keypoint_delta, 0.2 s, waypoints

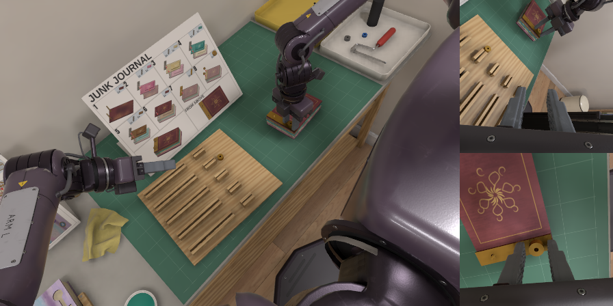R 81 771 558, -1 100 0, 63 0 -78, 28. L -218 582 330, 73 57 39, 68 -67 -29, 26. Base. Camera 831, -11 85 51, 99 13 0

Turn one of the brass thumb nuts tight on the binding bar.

R500500500500501499500501500 L500500499500501501499500501 B500500500
